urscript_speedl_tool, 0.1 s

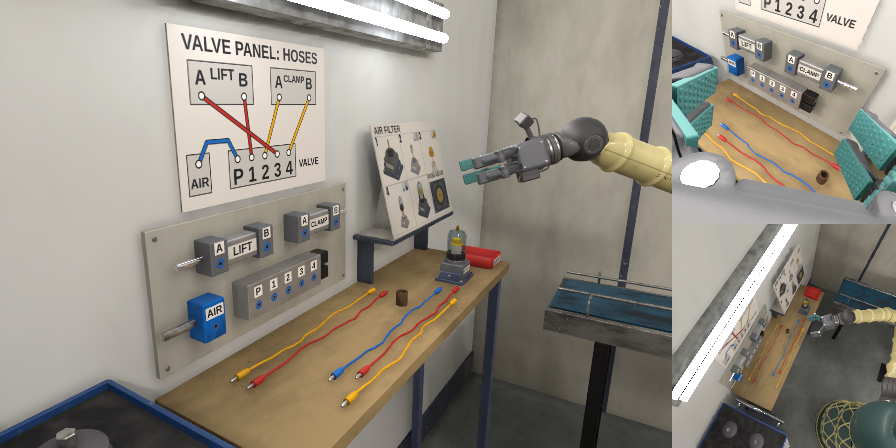R 266 132 946, -96 28 2, 7 16 99, 112. Camera 485, 0 24 97, 100 0 0

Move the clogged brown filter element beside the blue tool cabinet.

speedl(in_tool([-0.048, -0.028, 0.140, -0.11, -0.21, 0.13]), a=5)
rq_move(0)
